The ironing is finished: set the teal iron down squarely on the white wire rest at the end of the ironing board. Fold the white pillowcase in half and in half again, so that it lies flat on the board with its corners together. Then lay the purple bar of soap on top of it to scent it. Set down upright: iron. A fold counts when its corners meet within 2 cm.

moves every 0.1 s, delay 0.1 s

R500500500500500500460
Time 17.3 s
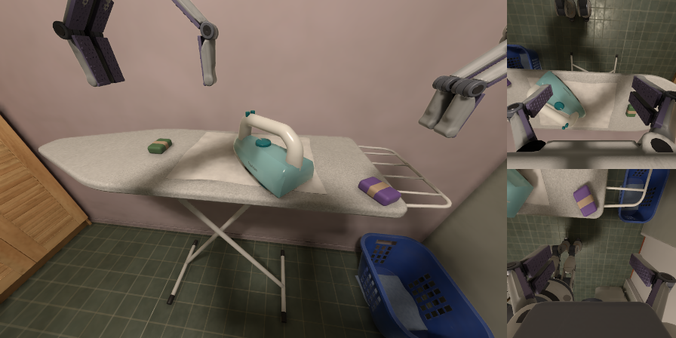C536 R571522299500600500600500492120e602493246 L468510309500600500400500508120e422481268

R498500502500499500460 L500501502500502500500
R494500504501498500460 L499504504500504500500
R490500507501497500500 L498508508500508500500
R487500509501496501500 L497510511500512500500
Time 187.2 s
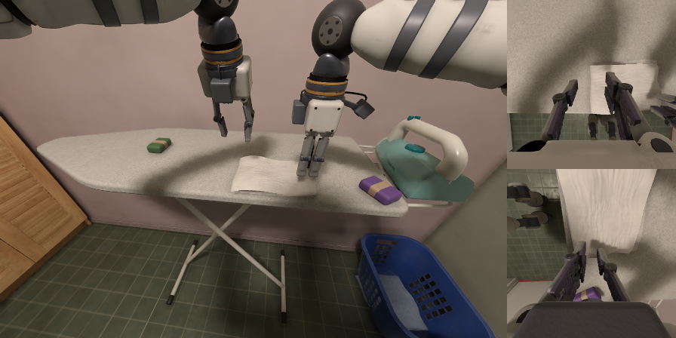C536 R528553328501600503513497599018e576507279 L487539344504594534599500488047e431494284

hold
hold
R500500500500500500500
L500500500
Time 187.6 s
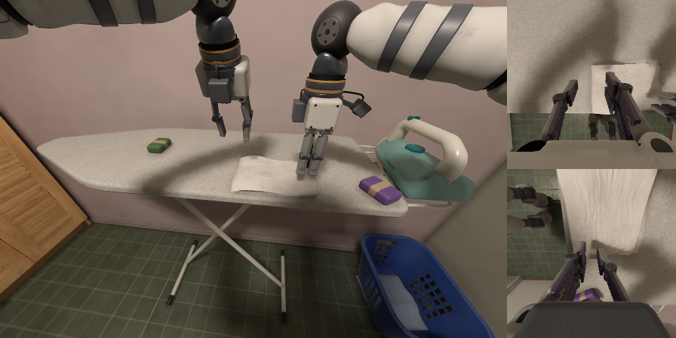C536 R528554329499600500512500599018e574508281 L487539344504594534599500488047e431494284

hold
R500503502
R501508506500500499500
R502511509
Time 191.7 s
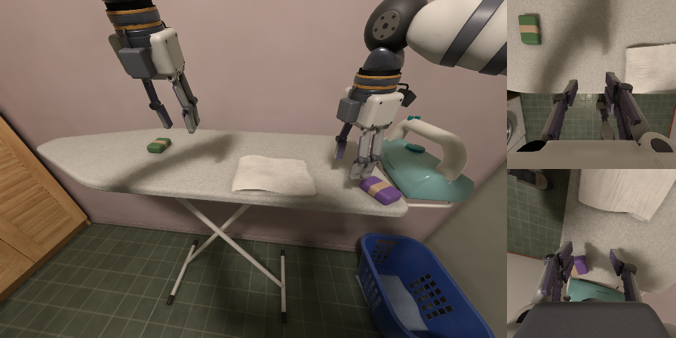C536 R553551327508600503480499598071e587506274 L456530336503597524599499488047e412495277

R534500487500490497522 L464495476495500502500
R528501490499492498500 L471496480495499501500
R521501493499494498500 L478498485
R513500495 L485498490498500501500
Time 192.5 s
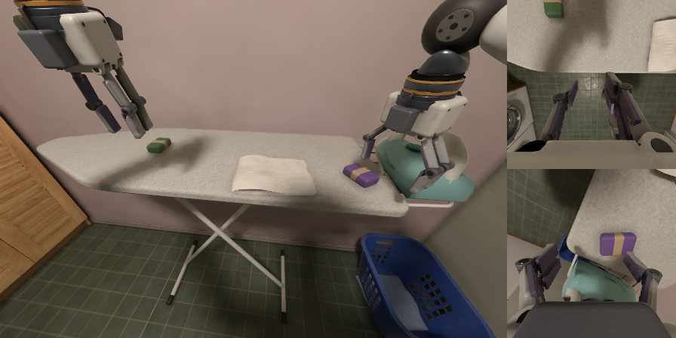C536 R569552321511599505464499593104e599507263 L439528325502599517599500488047e398496267

hold
R499501503
R497502508499499500500
R495504515
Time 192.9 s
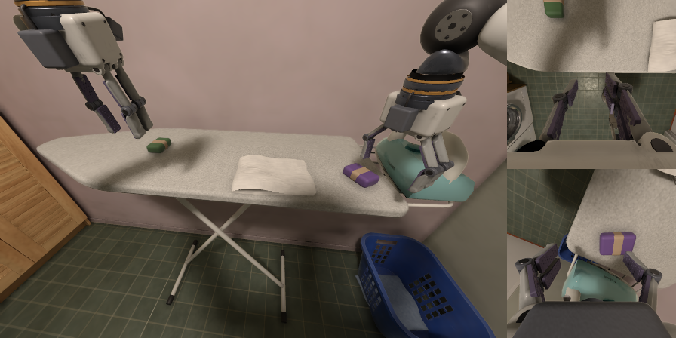C536 R569552322512599505464500593104e599507264 L439528325502599517599500488047e398496268

R493505523499499501500
R493508526e484507517
R494512523500499501500
R496516516
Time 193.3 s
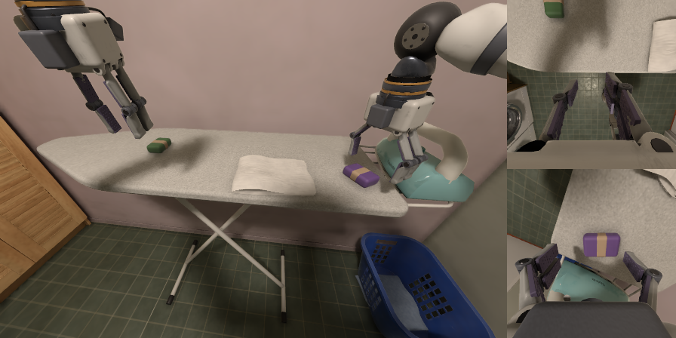C536 R566554331510599503463501593104e593508270 L439528325501599517599501488047e398497268

R498519508
R499518503
R500515501
R500510500
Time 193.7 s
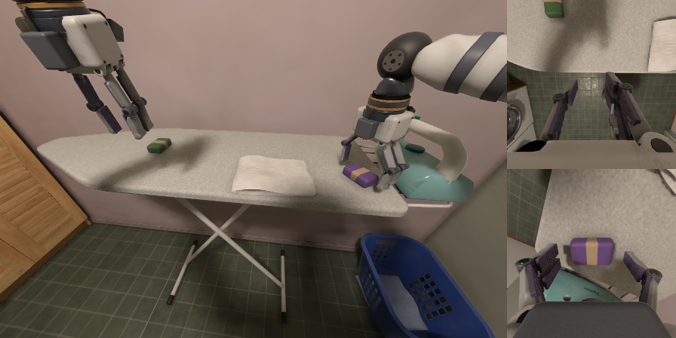C536 R565562334510599503462501593104e591511273 L439529326502599517599500488047e398497268

hold
hold
R500500500
hold
R500500500500500500460
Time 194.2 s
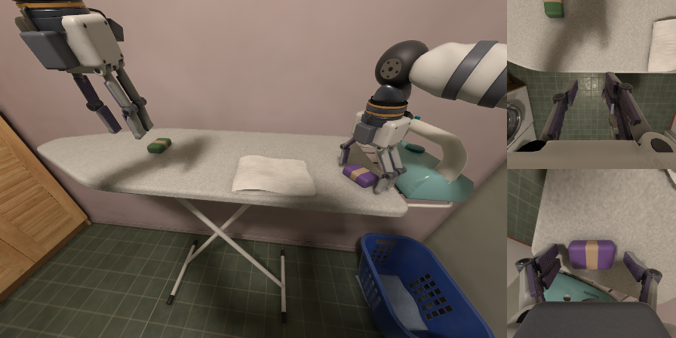C536 R565564334510599503462501593104e592512273 L439529326502599517599500488047e398497268

R500500500500500500460
R500500500500500500460
hold
hold
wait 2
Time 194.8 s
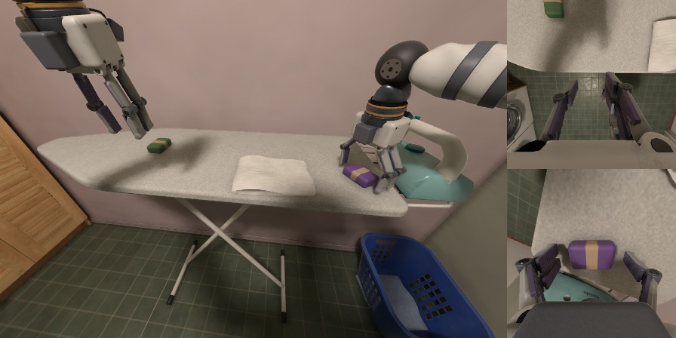C536 R565564334510599503462501593104e592512273 L439529326502599517599500488047e398497268

hold
R500500500500500500472
hold
R500500500
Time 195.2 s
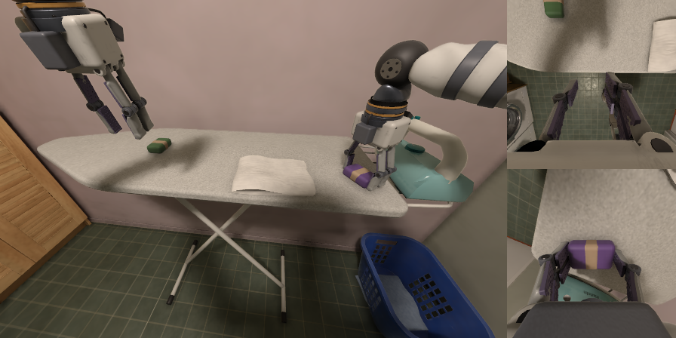C536 R565564334510599503462501593071e592512273 L439529326502599517599500488047e398497268

hold
hold
R500493500
R499484500
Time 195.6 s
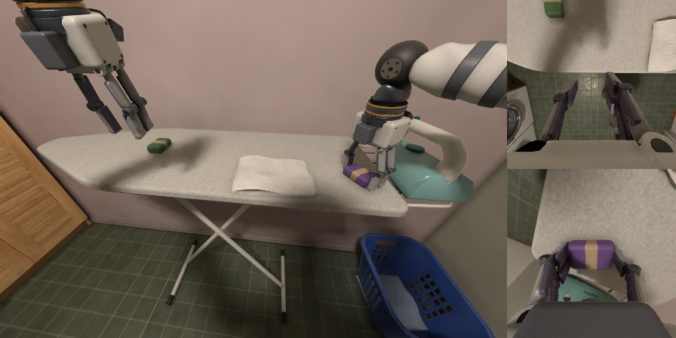C536 R565564334510599503462501593071e592512273 L439529326502599517599500488047e398497268

R496473500500501500500
R490466501501502500500e487488503
R475470502501506500500
R460480503500510500500
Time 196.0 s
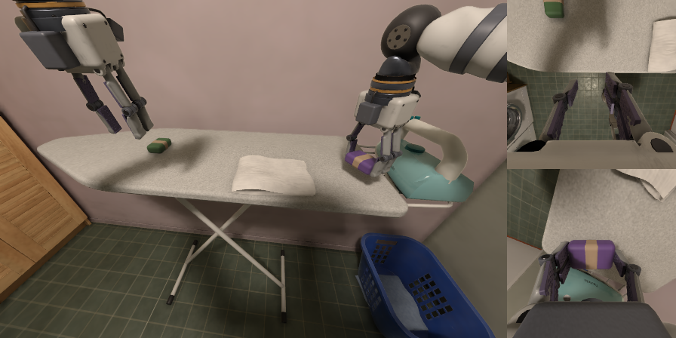C536 R562552335510599504465500594071e589508274 L439528325501599517599501488047e398496268

R449489503500513500500
R444495503500514500500
R442497502500515500500e456499513
R442498503501515501500
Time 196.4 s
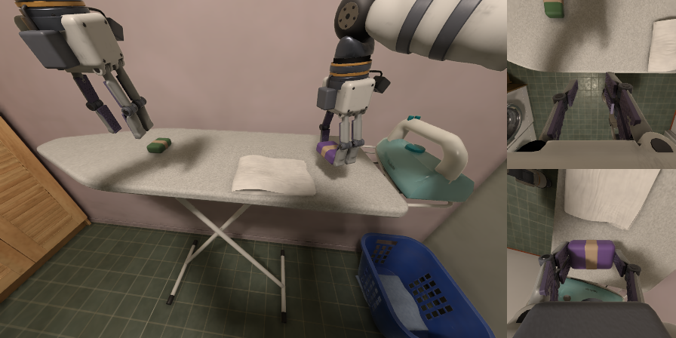C536 R541547336511599501483501599071e573504279 L439528325501599517599501488047e398496268

R445499503501514501500
R450500503501512500500
R459508502500509500500
R469516502500506501500
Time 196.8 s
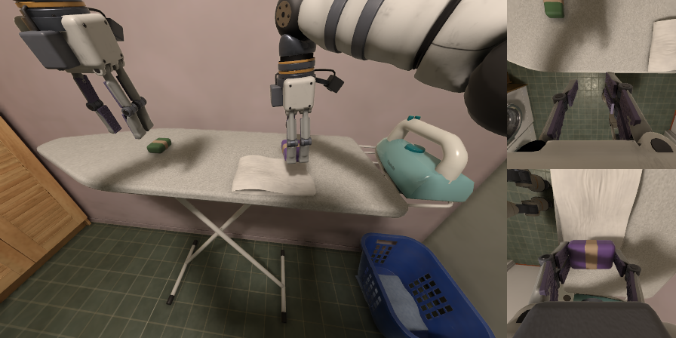C536 R519547337511599499502500600071e552505283 L439528325501599517599501488047e398496268

R481518502501503501500
R491515502
R497509501500500500500
hold
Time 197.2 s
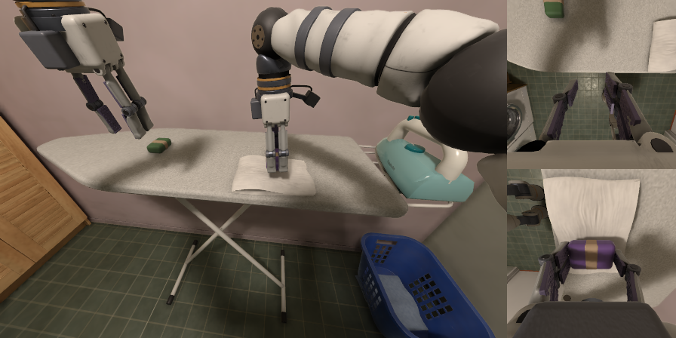C536 R512554338510599499506500600071e545508284 L439528325501599517599501488047e398496268

R500500500
hold
hold
R500505500
R500510500
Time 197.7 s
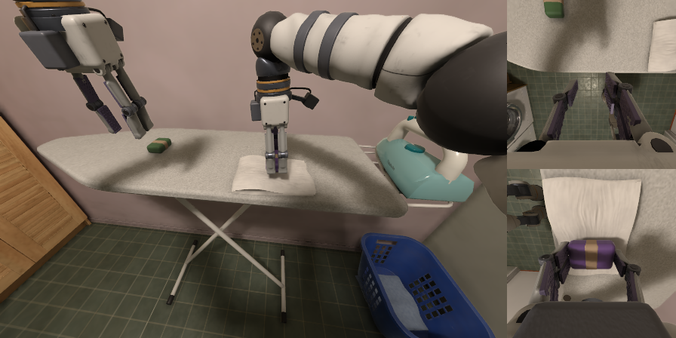C536 R511555338510599499507500600071e545509285 L439528325502599517599500488047e398496268

R500513500
R500512500e507506502
R500510500e507506503 Le500503502
R500507500
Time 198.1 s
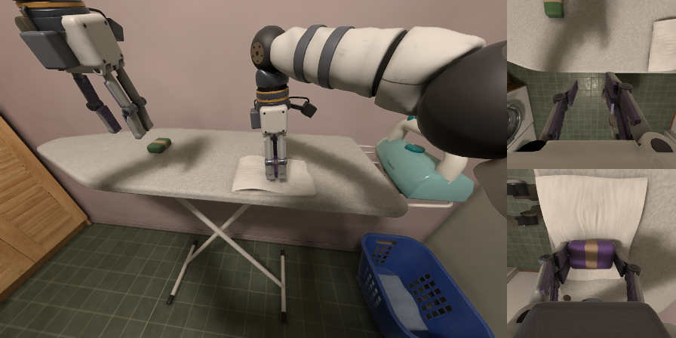C536 R511560338511599499507500600071e547511286 L439529326502599517599500488047e398497268

R500505500500500500500
hold
hold
hold
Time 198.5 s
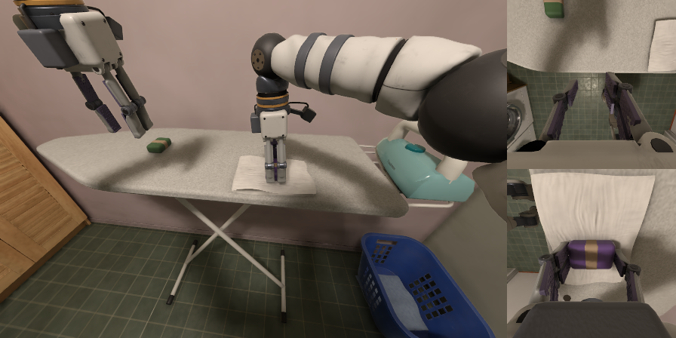C536 R511561338510599499507500600071e548511286 L439528325502599517599500488047e398497268

hold
R500500500500500500523
hold
hold
hold
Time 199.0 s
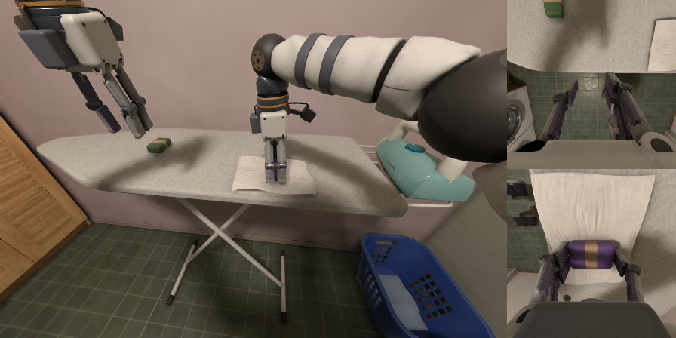C536 R511561338510599499507500600071e548511286 L439528325502599517599500488047e398497268

hold
hold
hold
hold
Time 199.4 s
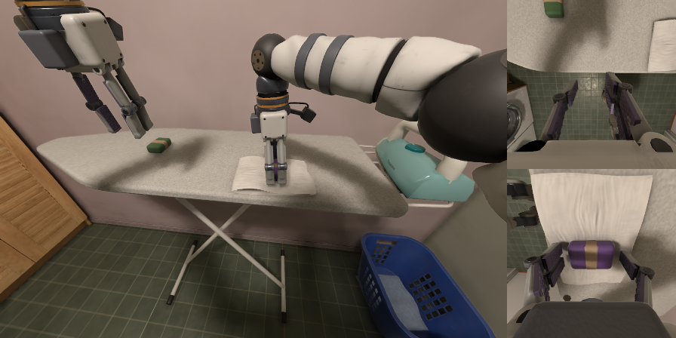C536 R512561338510599499507500600094e548511286 L439528325502599517599500488047e398497268

hold
R500493500
R500485499
R501475499
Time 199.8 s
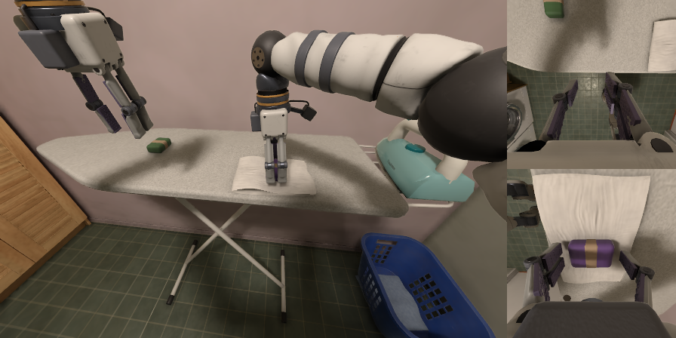C536 R511559338510599499507500600094e547511286 L439528325502599517599500488047e398497268

R503468497500501500500
R511466490500502501500
R520469481500503502500
R529474473500504503500e551480487
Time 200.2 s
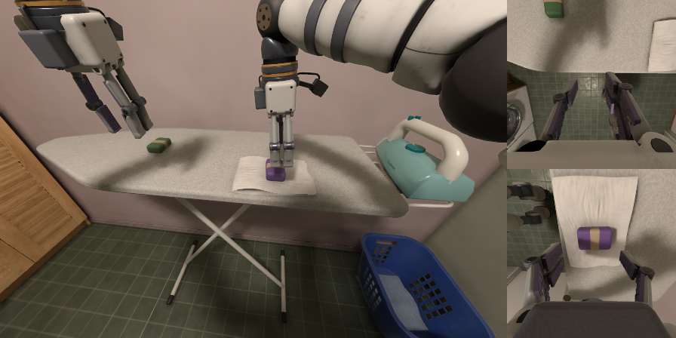C536 R514547335509600500508500600094e547505283 L439528325502599517599500488047e398497268

R534479467500505504500e558484485
R536482466500506504500e557488481
R535484467499505504500
R531485471499505504500
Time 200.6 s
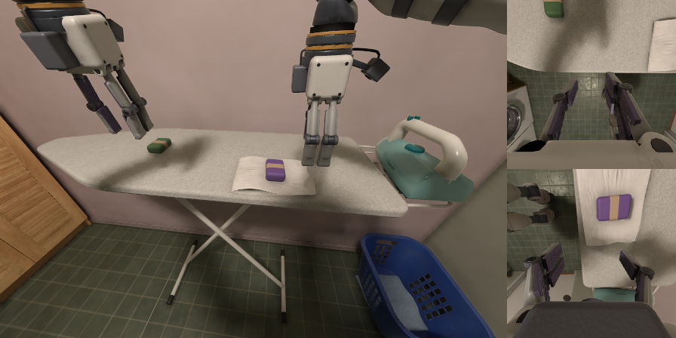C536 R528538322504600501515498599094e569498277 L439529326502599517599500488047e398497268

R526488476499504503500
R518492483
R512495488498502501500
R506498494
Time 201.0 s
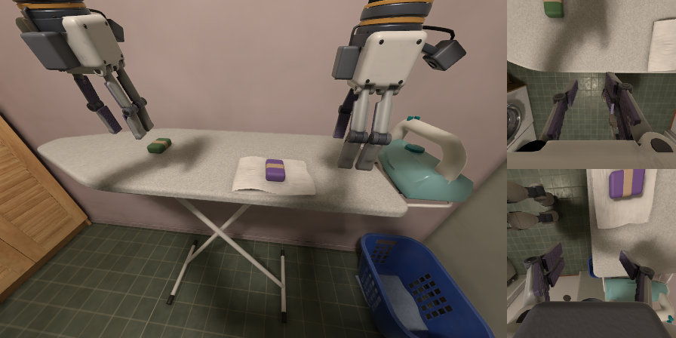C536 R537534313500600501520499598094e583496269 L439529326502599517599500488047e398497268

hold
hold
R500500500
hold
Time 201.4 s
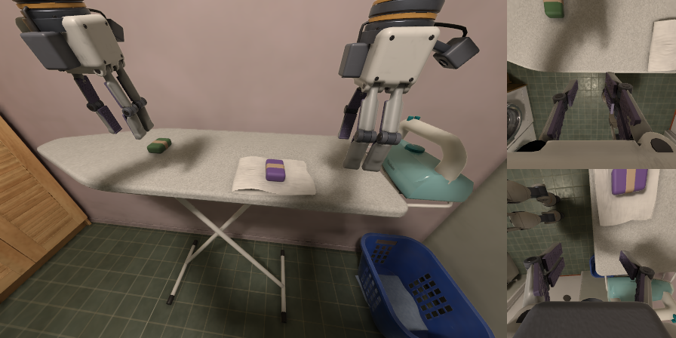C536 R538533312500600500521500598094e585496267 L439529326502599517599500488047e398497268

hold
hold
hold
hold
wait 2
